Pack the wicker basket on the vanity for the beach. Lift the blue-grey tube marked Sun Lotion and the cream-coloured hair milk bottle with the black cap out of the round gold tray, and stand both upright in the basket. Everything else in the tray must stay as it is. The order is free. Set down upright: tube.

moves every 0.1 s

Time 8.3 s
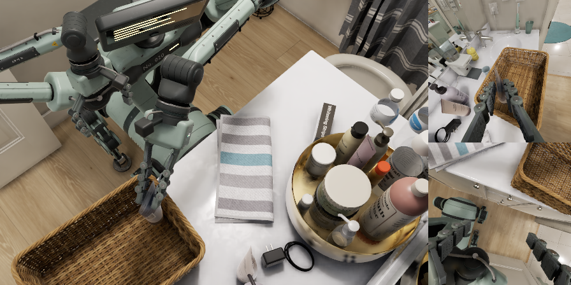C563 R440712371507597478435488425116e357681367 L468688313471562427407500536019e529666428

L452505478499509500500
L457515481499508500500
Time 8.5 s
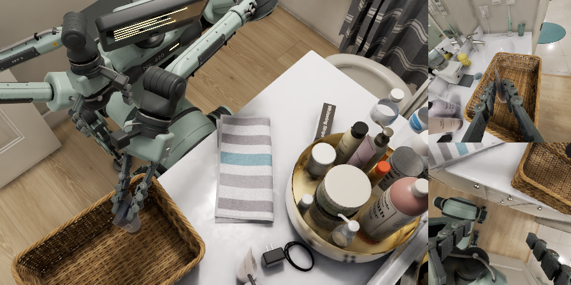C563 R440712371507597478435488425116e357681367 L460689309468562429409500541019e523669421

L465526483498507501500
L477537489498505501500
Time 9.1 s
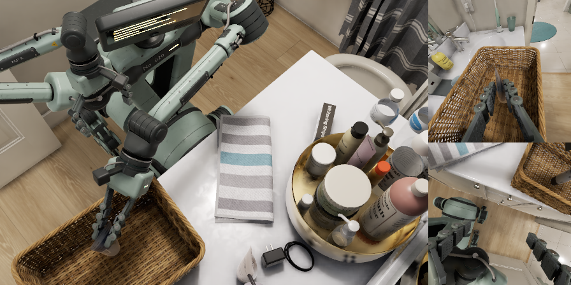C563 R439712371508597479435489425116e357681367 L446715302460561431413500550019e520676413

L501528501
L501519501
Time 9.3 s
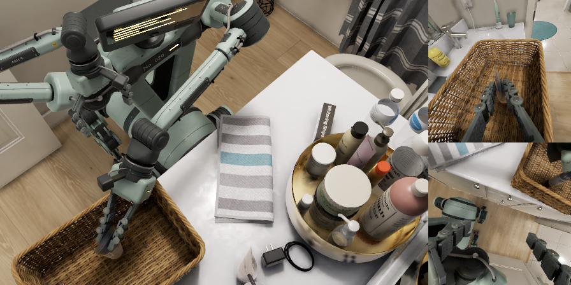C563 R440712371508597479435489425116e357681367 L446721302461561431413500550019e520677412

L501512500
L501506500
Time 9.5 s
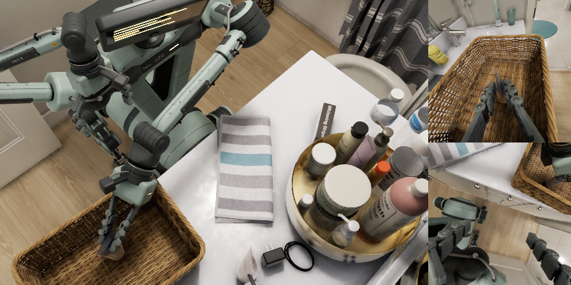C563 R440712371508597479435489425116e357681367 L446724302461561431413500550019e520678412

hold
hold
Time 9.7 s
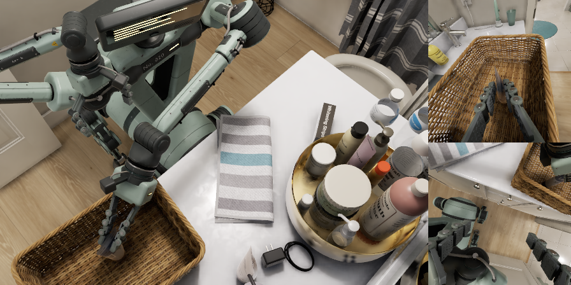C563 R440712371508597478435489425116e357681367 L446724302461561431413500550019e521678412

L500502500501500499523
hold
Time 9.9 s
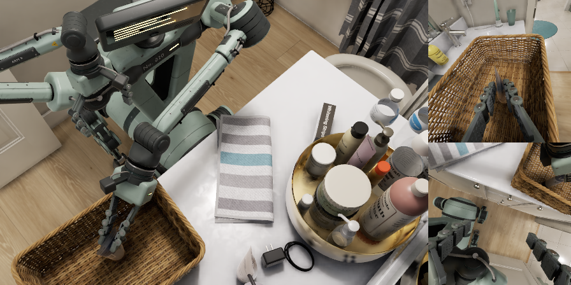C563 R440712371508597478435489425116e357681367 L446724302461561431413500550019e520678412

hold
hold
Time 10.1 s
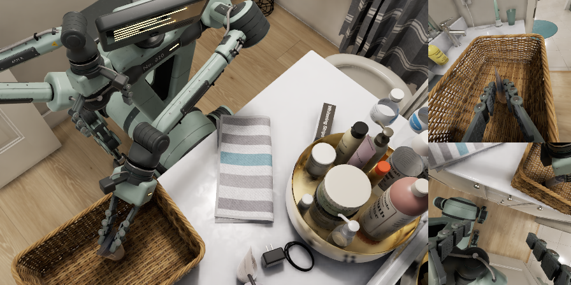C563 R439712371508597479435489425116e357681367 L446724302461561431413500550019e520678412

hold
hold
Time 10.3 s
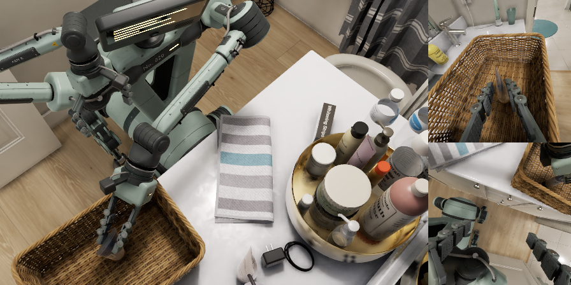C563 R440712371508597479435489425116e357681367 L446724302461561431413500550028e520678412

hold
hold
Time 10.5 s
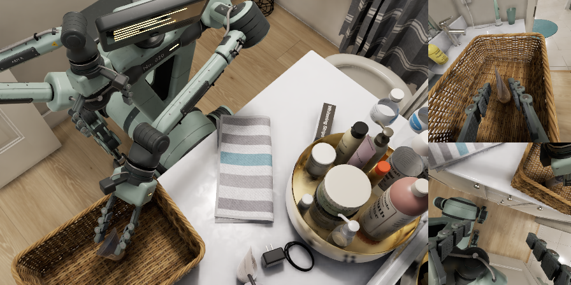C563 R440712371508597479435489425116e357681367 L446725302461562432413500550042e520678412

L500500501
L501495503
